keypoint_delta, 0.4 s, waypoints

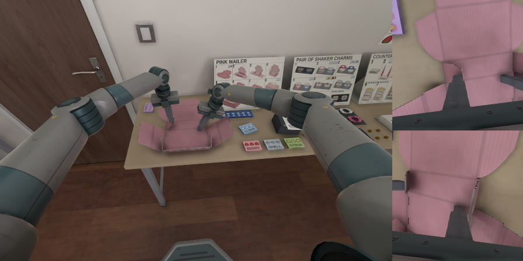R 19 643 592, -39 92 -3, 92 39 9, 0. L -136 598 616, 8 100 1, 99 -8 10, 0. Base. Head -5 48. Camera 658, 0 74 67, 100 0 0

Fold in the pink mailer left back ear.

R499516499499499500508502500 L526540504501500500501500500 B500500500
